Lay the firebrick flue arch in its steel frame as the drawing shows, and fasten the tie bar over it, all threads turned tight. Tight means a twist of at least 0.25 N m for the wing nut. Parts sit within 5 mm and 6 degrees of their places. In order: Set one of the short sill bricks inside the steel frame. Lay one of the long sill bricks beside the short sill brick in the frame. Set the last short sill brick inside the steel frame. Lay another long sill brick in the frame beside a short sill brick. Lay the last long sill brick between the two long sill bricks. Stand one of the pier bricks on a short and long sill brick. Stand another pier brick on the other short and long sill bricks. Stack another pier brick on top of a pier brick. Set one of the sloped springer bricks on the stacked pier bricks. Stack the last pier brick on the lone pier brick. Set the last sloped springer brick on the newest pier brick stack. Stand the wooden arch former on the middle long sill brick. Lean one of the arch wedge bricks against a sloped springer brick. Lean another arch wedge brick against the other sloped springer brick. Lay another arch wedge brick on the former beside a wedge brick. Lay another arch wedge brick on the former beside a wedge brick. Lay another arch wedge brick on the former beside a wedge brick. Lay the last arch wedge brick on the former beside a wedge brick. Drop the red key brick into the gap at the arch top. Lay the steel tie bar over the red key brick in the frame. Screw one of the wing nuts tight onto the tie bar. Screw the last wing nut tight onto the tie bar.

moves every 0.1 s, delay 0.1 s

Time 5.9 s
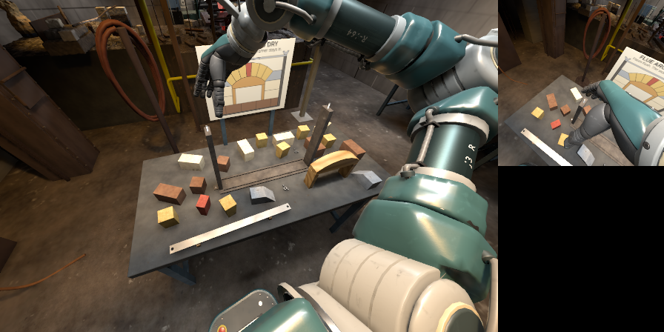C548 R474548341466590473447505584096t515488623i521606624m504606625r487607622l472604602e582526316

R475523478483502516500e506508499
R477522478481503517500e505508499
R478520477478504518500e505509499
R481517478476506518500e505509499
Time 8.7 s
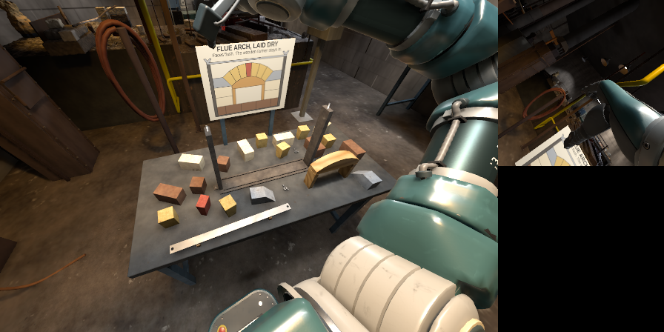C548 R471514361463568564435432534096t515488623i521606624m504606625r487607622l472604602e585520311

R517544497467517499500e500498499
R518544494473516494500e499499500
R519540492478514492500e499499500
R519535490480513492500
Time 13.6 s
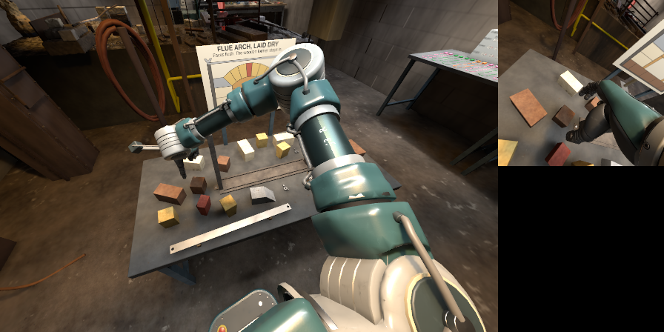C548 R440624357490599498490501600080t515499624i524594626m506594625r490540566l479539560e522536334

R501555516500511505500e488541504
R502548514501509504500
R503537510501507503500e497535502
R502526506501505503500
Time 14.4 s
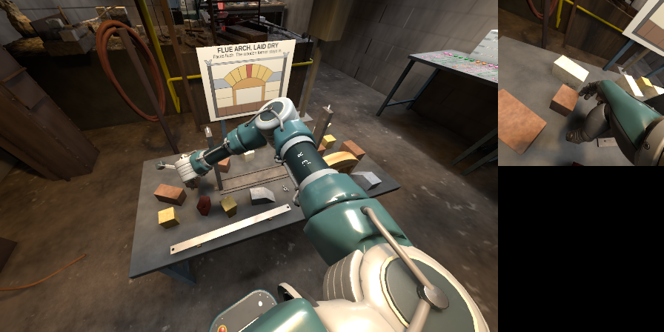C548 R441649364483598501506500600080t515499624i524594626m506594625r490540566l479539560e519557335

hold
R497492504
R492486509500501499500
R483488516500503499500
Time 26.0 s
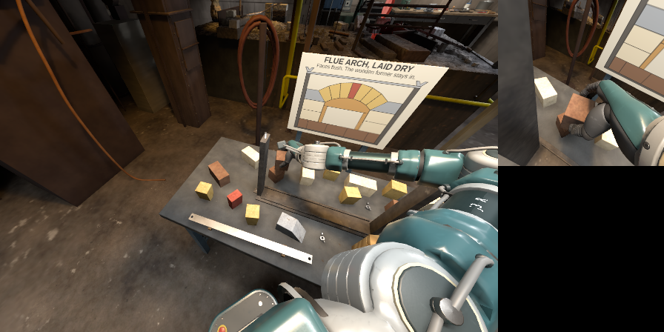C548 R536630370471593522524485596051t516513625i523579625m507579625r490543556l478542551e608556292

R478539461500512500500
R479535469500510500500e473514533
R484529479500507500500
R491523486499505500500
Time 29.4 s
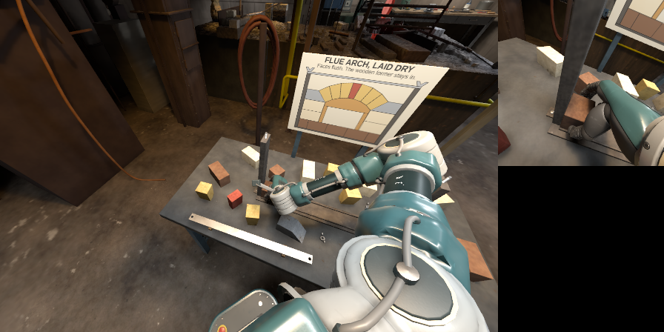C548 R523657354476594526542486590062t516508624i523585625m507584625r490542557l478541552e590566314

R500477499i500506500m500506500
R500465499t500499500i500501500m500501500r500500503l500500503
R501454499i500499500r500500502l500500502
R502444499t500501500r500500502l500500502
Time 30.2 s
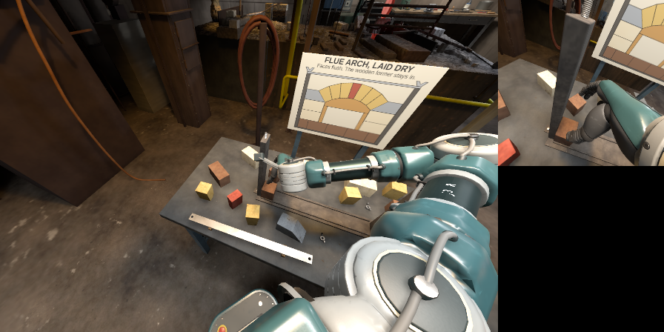C548 R524619354476594525542487590081t515499624i523595625m507595625r490541566l478539559e604555299

R501436500
R498436501
R494437503
R484440507
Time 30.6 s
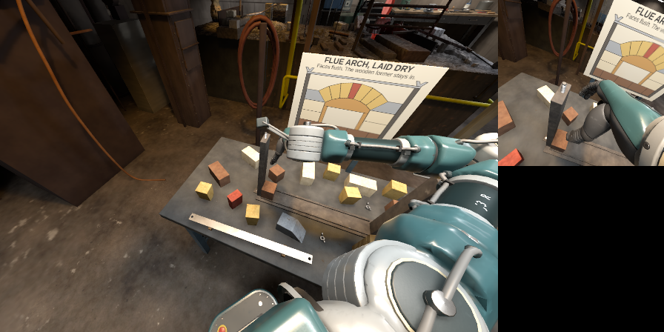C548 R524592355476594525542487590081t515499624i523595625m507595625r490541566l478539559e605553298

R474446511e476483530
R460460516e466477539
R449475520e457475542
R443496521500501500500
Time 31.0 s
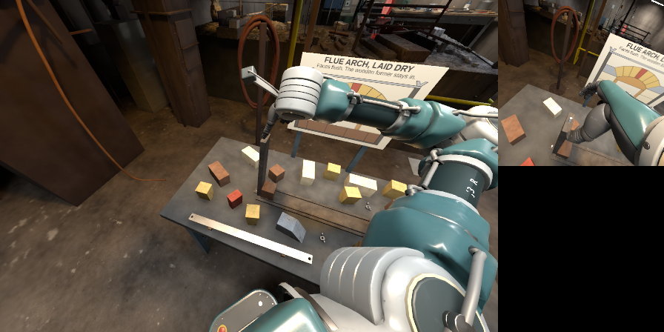C548 R512572361476594525542487590081t515499624i523595625m507595625r490541566l478539559e590543314

R443511521499502499500
R447526519497505497500
R452536517496508495500
R458545515494510493500e441506524
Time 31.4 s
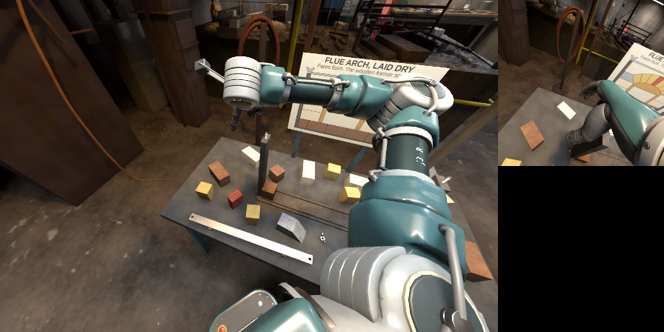C548 R489579370481595523546488588081t515499624i523595625m507595625r490541566l478539559e566541329

R463550513493511492500
R469553511492512492500
R473557509491512492500
R477559508490512492500e447527505
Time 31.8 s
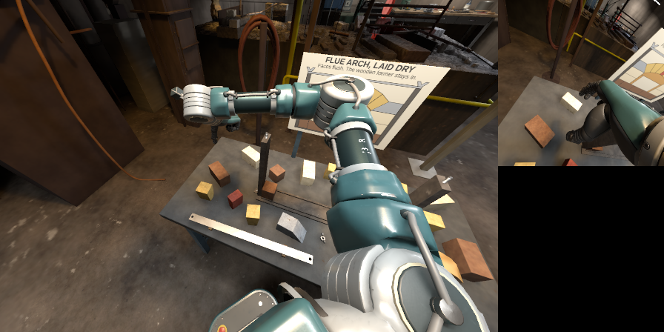C548 R476598376494599515558491581081t515499624i523595625m507595625r490541566l478539559e547546335

R480559507490512493500e450528500
R483560507490512494500e451531496
R486561506491512494500e453534491
R488557505492510495500e456535487
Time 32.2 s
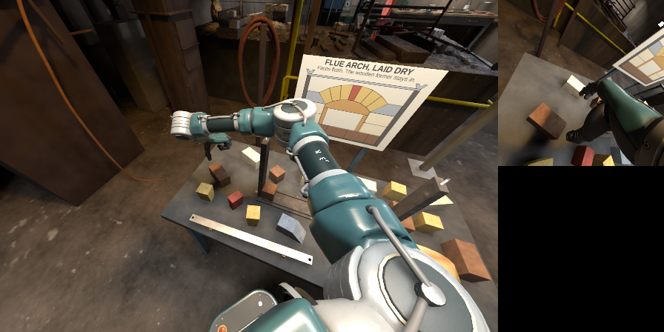C548 R468625379506600499571496570081t515499624i523595625m507595625r490541566l478539559e525559336

R491549504493508497500e460531485
R495540502495506498500
R497529501497505498500
R499515500
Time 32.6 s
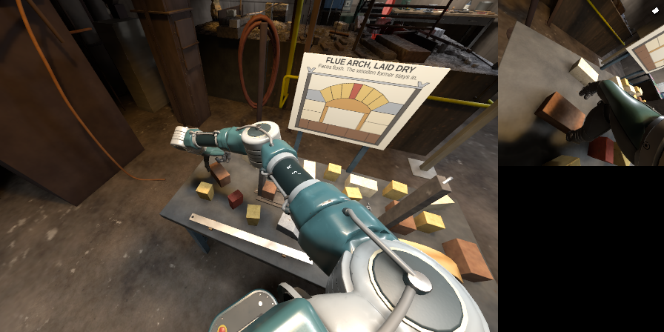C548 R464645380511599487579499561081t515499624i523595625m507595625r490541566l478539559e508571330

hold
R501499499500500500500
hold
hold
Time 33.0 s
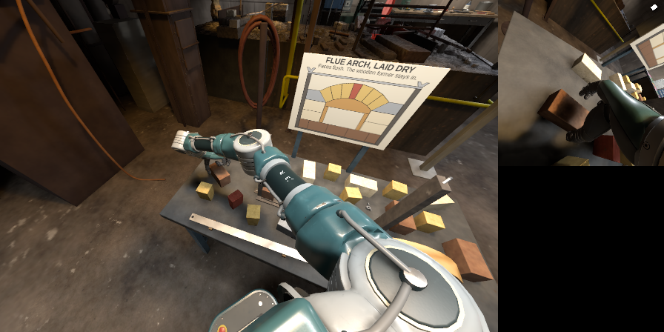C548 R464650380512598485581499559081t515499624i523595625m507595625r490541566l478539559e504574328

hold
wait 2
R500498498
hold
hold
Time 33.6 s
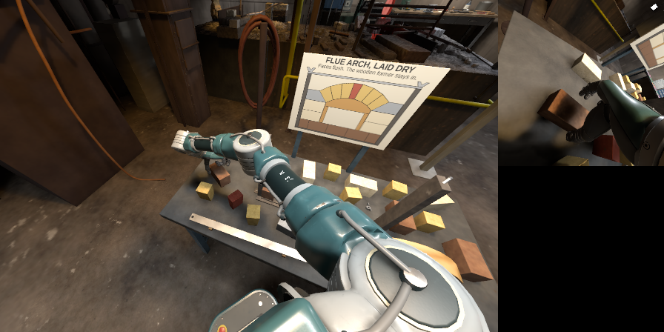C548 R464649380512598485581499559081t515499624i523595625m507595625r490541566l478539559e504574328

hold
R501507499t500505500i500495500m500495500
R501515499
R500519498t500505500m500495500
R500516498501501500500t500505500i500495500m500495500
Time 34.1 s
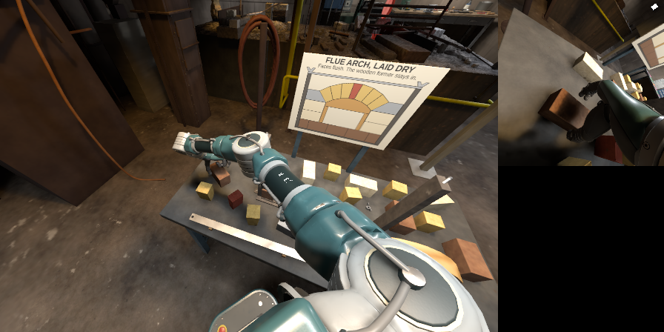C548 R464653380512598485581500559074t515502624i523591625m507591625r490541566l478539559e503576327

R501512499t500505500m500495500
R500509498t500505500i500495500m500495500
R500505498t500505500i500495500m500495500
R500503498t500505500i500495500m500495500
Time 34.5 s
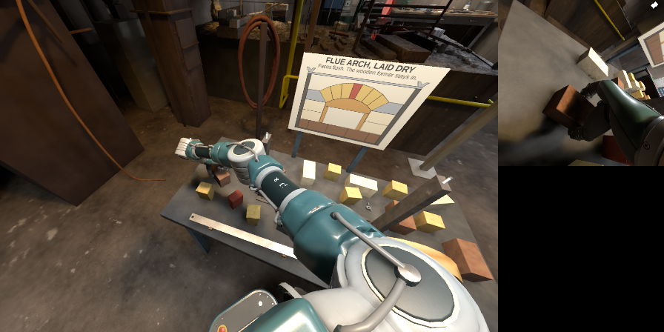C548 R464659380512598485581499558063t515508624i523586625m506585625r490541566l478539559e500580325

Rt500505500i500495500m500495500
Rt500504500i500495500m500495500
Rt500499500i501500500m500499500
Rt501514498i500494499m500493498r500500498l501500499
Rt502530494i499486498m499486496r500500497l501500497
Rt503541489i498480497m499481495
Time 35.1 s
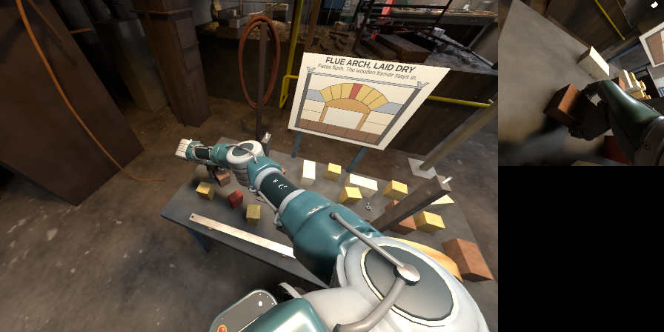C548 R464660380512598486581499558054t515512624i524581625m507581625r490541566l479539559e500580324

Rm499481495r500500497
Rt504540488i498478496m500478494r500500497l500500498
R501498499l500500498
R502489499500499500500r500500497l501501498
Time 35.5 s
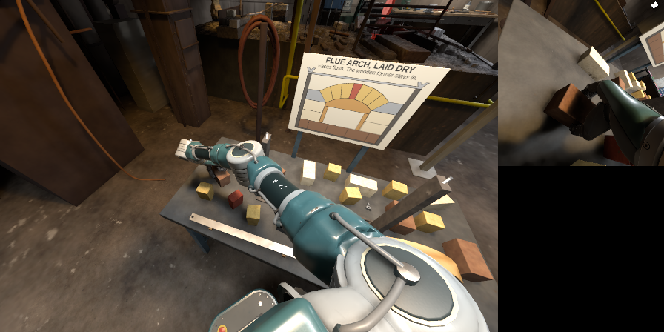C548 R464660380511598486581499558050t515514624i524580625m507580625r490541562l479540556e500580324

R503478499500497500500m499479494l501501498
R506463500500495500500e523476517
R509451500500494500500i498479496r500501497l500500498e529470518
R513441501500492500500e533466518
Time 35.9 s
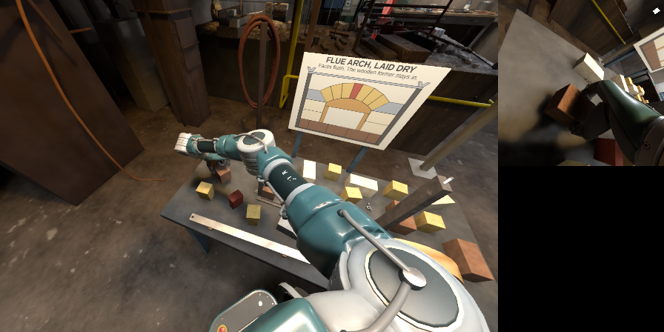C548 R467646380512598486577499564050t516514624i524580625m506580625r490541559l479540553e510571331

R516437501500491500500e535464515
R518435500500490500500t502540488r499501499l500501499e537462511
R519435499500489500500e535464508
R520435499500489500500e535466504
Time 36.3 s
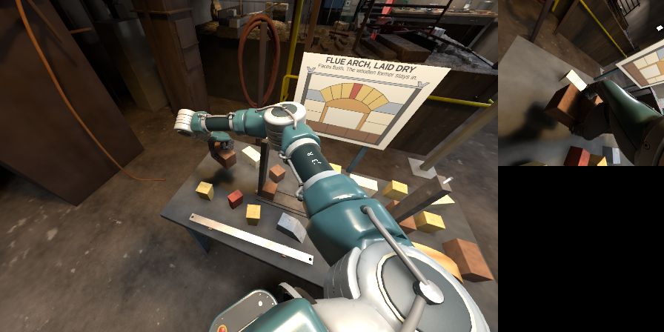C548 R473623381514598488568499573050t516514624i524580625m506580625r490542557l479541552e522559335

R522436498499489500500r500501499l500501499e534467501
R524437496499489500500e535468498
R526439494500489499500e536471495
R528439493500489499500e535468492
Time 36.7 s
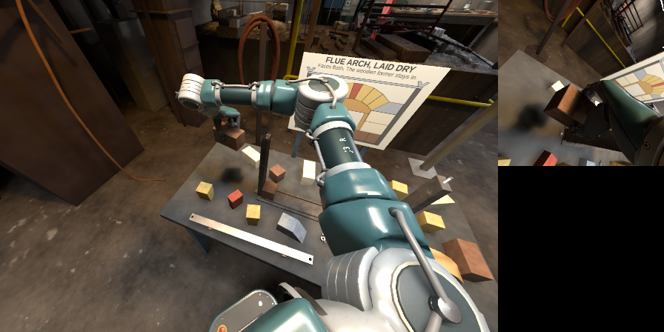C548 R483597381515598490555500583050t515514624i524580625m506580625r490543556l478542551e538545336

R530441491500490500500e538467488
R535445486500491500500e540467484
R539450482500492500500e543471480
R543457478500494500500e546475476
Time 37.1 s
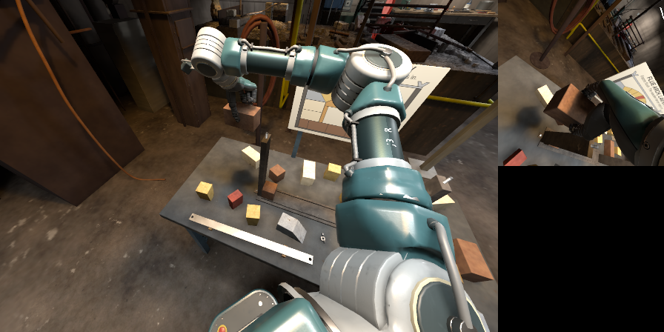C548 R499571376517598493542500591050t515514624i524580625m506580625r490543556l478542551e560528328

R547465473500496499500e548482473
R551478468e550494472
R552492465499500500500e552510472
R551510465e550525473
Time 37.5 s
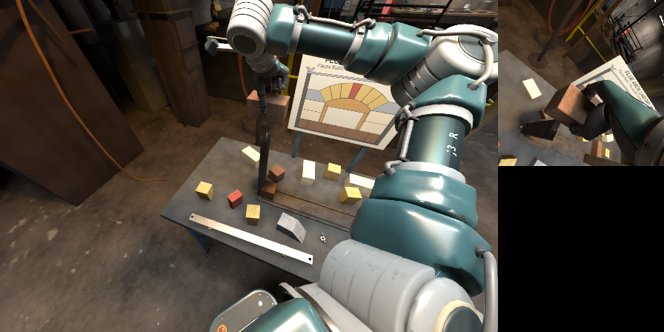C548 R521561363517598493538500593050t515514624i524580625m506580625r490543556l478542551e581525316

R547524467e546535474
R539538471e540540475
R531548475e533539475
R523556481e526537477
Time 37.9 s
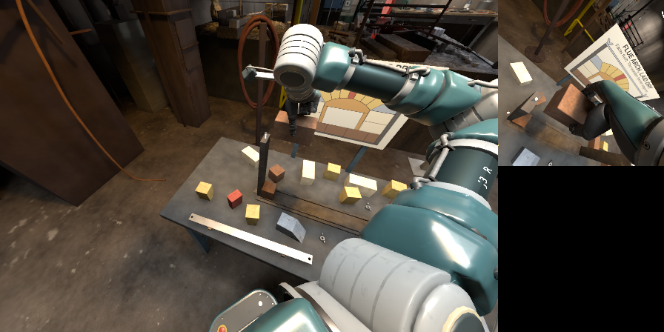C548 R538577351517598493538500592050t515514624i524580625m506580625r490543556l478542551e598541305

R516559486
R512562489
R508563492
R506563494
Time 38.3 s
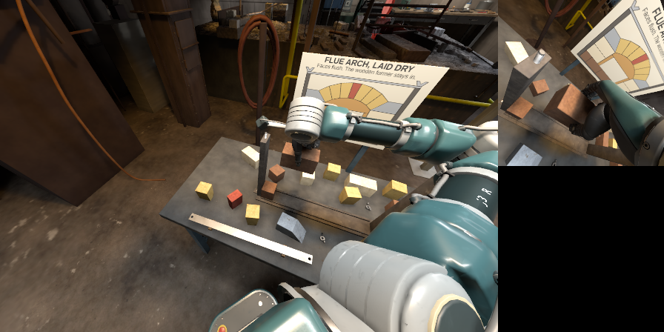C548 R543600347517598492538501592050t515514624i524580625m506580625r490543556l478542551e604550299

R504563495
R503562496
R501561497
R500556498
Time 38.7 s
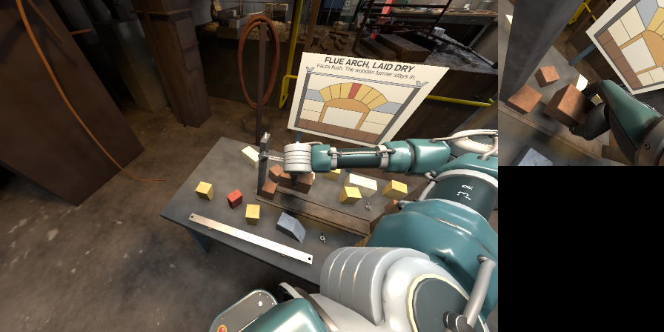C548 R545632345517598492538501592050t515514624i524580625m506580625r490543556l478542551e602554302

R500549499
R500536499
R500525499
R500511499
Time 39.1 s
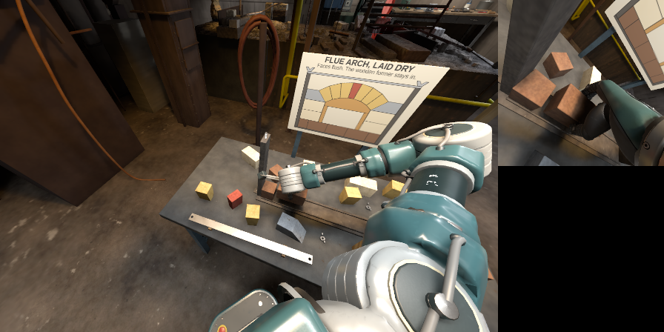C548 R546648345517598492538501592050t515514624i524580625m506580625r490543556l478542551e597555308

R500502499
Re505511493
Re505511493
R499498499e505511494
Re505511494
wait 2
R497503500
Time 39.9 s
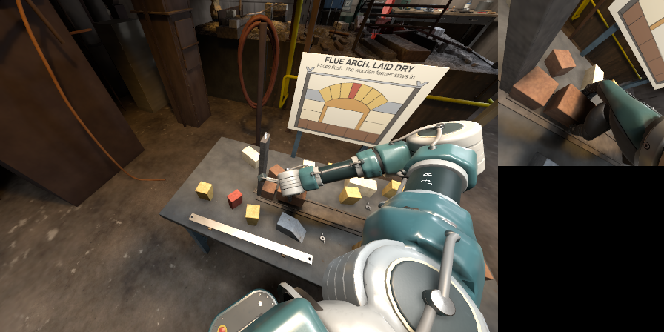C548 R546650345517598493538500592050t515514624i524580625m506580625r490543556l478542551e596556309

R495508500
R494510501500500501500e494506505
R495510500e496508503
R497507500e497506502
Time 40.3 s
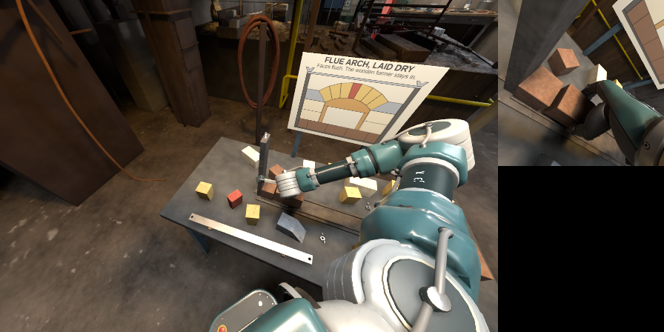C548 R544653345516598492538501592050t515514624i524580625m506580625r490543556l478542551e593557312

R497505500e497505502
R499503500e499504500
R499502499e502504498
R500500499
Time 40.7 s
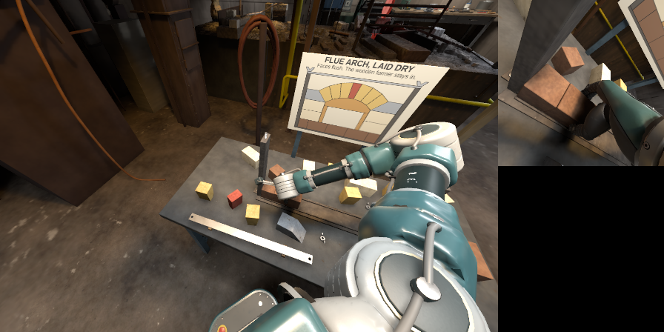C548 R543657346516598493538501592050t515514624i524580625m506580625r490543556l478542551e592559313

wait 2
R500500499t502531492i499484497m500484496
R500499499t500511499i500495500m500494499
Rt500499500i500501500m500501500
Rt500499500i500502500
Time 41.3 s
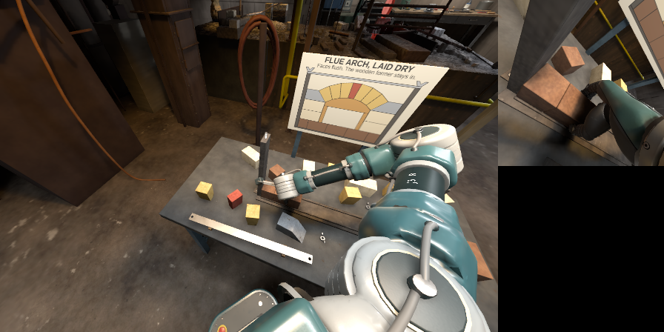C548 R543657346516598493538501592052t515513625i524580626m507580625r490543556l478542551e592560313

Rt500499500i500502500m500502500e502504497
Rt500499500i500502500m500502500
R500498498t500495500i500505500m500506500r500499501l500499501
R500496499t500490500i500510500m500510500r500497503
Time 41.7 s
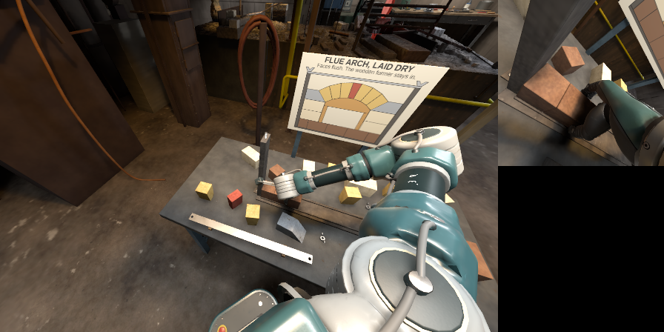C548 R543657346516598493538501592059t515510625i524584626m507584625r490542556l478542551e593561312

R499487499t500487500i500514500m500514500r500498506l501498505
R498476498t500492500i500509500m500509500l500499503
R495464496i500503500m500503500r500500503l501499506
R490456492i500499500r500500502
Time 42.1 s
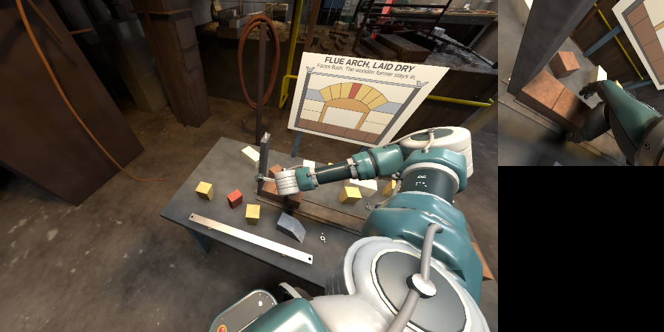C548 R543650346516598493538501592083t515498625i524596626m507596625r490540562l478540555e595559310

R476457483r500500502l501499504
R462464475r500500502
R450479469r500500502e463498535
R445493466500498499500r500500502e447501543
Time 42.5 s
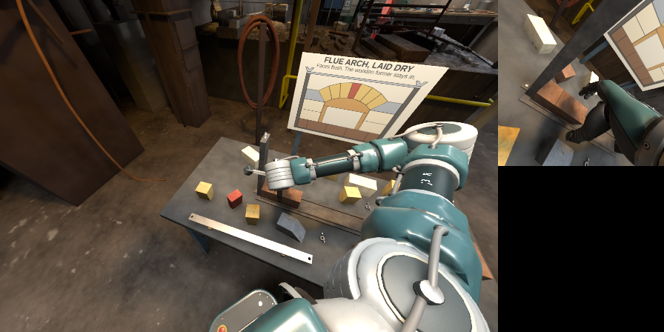C548 R531633338515599493538500592082t515498625i524595626m507595626r490540564l479539559e594557312

R444499469499487497500e443502539
R446502473498475495500e445504530
R449504474499469494500e449505524
R450507474500467494500e448505520
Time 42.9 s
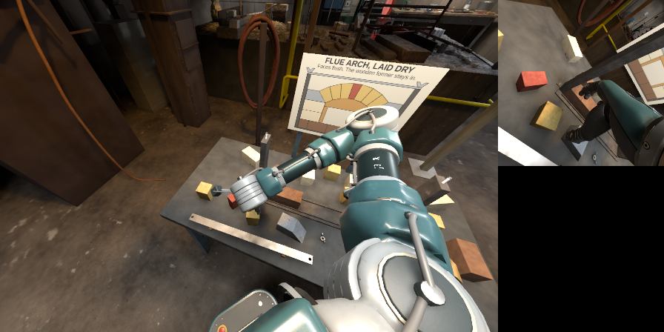C548 R509633327522597497515500599082t515498625i524595626m507595626r490540566l479539559e571558328

R449508473500467494500e443504516
R449509472501468494500e442505512
R451510472501471495500e444508506
R456510473501476496500e449508502
